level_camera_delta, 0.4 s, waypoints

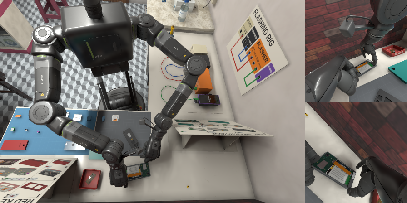R -73 790 -44, -2 100 0, 21 1 -98, 45, tips 15 5 125, 15 88 125, 6 43 74, -10 40 66, -22 39 60. L 14 768 44, -41 87 -27, 1 30 95, 0, tips 21 -44 80, 17 -48 125, 6 -43 74, -10 -41 67, -22 -38 60. Base. Camera 825, 8 90 42, 100 -9 0

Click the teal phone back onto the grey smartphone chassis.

R483485517501504492513t500490500i500510500m500500500r500500499l500500500 L474506476t501499501i500499500m500500500r500500501l500500500 B500500500
